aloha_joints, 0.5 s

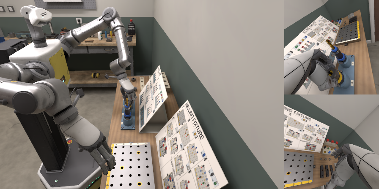R joints 45 133 -61 109 -82 44 -141, 413 -618 294, 0 0 -100, 81 -59 0, 104, tips 9 -10 133, 25 112 135, 7 113 135, -11 113 131. L joints 117 29 -116 104 -110 22 -114, 514 -91 124, 0 2 -100, -60 80 2, 33, tips 15 -26 134, 25 -74 136, 7 -77 136, -11 -70 132. Torso joints 687. Base. Camera 524 -952 735, 8 83 -55, 100 -10 0
[2.042, 0.504, -2.025, 1.821, -1.919, 0.388, -1.991, 0.32, 0.015, -0.026, 0.134, 0.025, -0.074, 0.136, 0.007, -0.077, 0.136, -0.011, -0.070, 0.132, 0.793, 2.325, -1.061, 1.894, -1.424, 0.761, -2.462, 1.00, 0.009, -0.010, 0.133, 0.025, 0.112, 0.135, 0.007, 0.113, 0.135, -0.011, 0.113, 0.131, 0.687, 0.000, 0.000, 0.000]

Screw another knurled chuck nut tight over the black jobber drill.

[2.061, 0.504, -2.092, 1.794, -1.817, 0.257, -2.158, 0.18, 0.014, -0.042, 0.130, 0.024, -0.064, 0.133, 0.007, -0.070, 0.133, -0.011, -0.070, 0.132, 0.793, 2.324, -1.059, 1.894, -1.426, 0.762, -2.460, 1.00, 0.009, -0.010, 0.133, 0.025, 0.112, 0.135, 0.007, 0.113, 0.135, -0.011, 0.113, 0.131, 0.687, 0.000, 0.000, 0.000]
